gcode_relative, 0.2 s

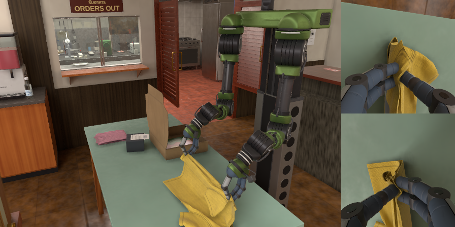R 504 40 143, 23 -1 -97, -97 4 -23, 0, tips 0 -8 144, 12 5 146, -12 5 146. L 518 422 143, 22 0 -98, 97 -4 22, 0, tips 0 9 145, 12 -7 147, -12 -8 147. Base. Camera 1082 1131 805, -38 -86 -34, -91 42 -2

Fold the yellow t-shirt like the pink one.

T1 G91 G1 X-11.3 Y0.3 Z-10.6 A0.0 B-1.6 C0.0 S0.0
T2 G91 G1 X-11.3 Y0.5 Z-10.3 A-0.2 B-1.4 C0.0 S0.0
